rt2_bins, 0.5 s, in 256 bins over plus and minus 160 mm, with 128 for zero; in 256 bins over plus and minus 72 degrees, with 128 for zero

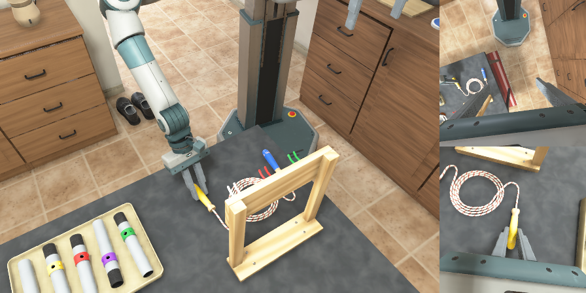R 580 -573 20, 36 10 -93, 27 -96 0, 22. L 519 -56 446, 0 0 -100, 0 100 0, 128. Camera 1127 -698 881, -61 22 -76, 36 93 -2

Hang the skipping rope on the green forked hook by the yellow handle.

0 127 137 147 137 132 118 229 128 128 128 128 128 128 0
